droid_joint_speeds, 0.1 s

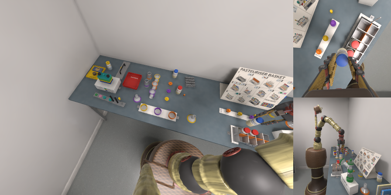R joints 46 15 27 84 1 54 12, 453 -433 221, 0 1 -100, -85 -52 -1, 35. Torso joints 283. Base. Camera 39 206 896, 45 15 -88, 30 -95 0

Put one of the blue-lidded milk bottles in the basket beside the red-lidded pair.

[0.31, 0.28, -0.10, -0.32, 0.01, 0.13, -0.34, 0.77, 0.000, 0.000, 0.000, 0.00]
